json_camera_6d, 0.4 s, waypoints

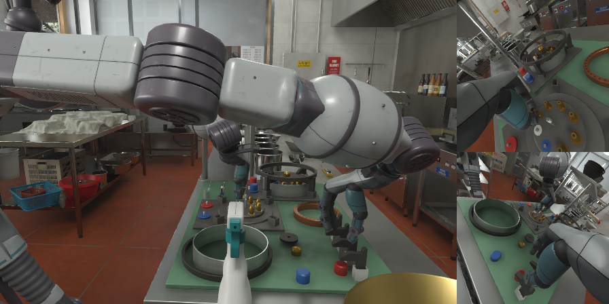R 264 179 745, -2 97 24, -46 -22 86, 45, tips 21 25 154, 30 91 155, 6 91 155. L 41 141 1118, -1 98 22, -29 21 -93, 2, tips 21 -42 153, 24 -72 154, 9 -55 79. Camera 466, 1 -97 -22
{"right": {"position": [0.264, 0.179, 0.745], "rotation": [-0.887, 0.096, -0.451, -0.461, -0.219, 0.860], "gripper": 0.045, "thumb": [0.021, 0.025, 0.154], "index": [0.030, 0.091, 0.155], "middle": [0.006, 0.091, 0.155]}, "left": {"position": [0.041, 0.141, 1.118], "rotation": [0.957, 0.073, -0.279, -0.288, 0.208, -0.935], "gripper": 0.002, "thumb": [0.021, -0.042, 0.153], "index": [0.024, -0.072, 0.154], "middle": [0.009, -0.055, 0.079]}}

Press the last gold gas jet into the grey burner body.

{"right": {"position": [0.264, 0.179, 0.745], "rotation": [-0.888, 0.096, -0.450, -0.460, -0.219, 0.861], "gripper": 0.045, "thumb": [0.021, 0.025, 0.154], "index": [0.030, 0.091, 0.155], "middle": [0.006, 0.090, 0.154]}, "left": {"position": [0.041, 0.149, 1.119], "rotation": [0.955, 0.071, -0.290, -0.298, 0.233, -0.926], "gripper": 0.000, "thumb": [0.025, -0.065, 0.144], "index": [0.028, -0.050, 0.146], "middle": [0.009, -0.055, 0.079]}}
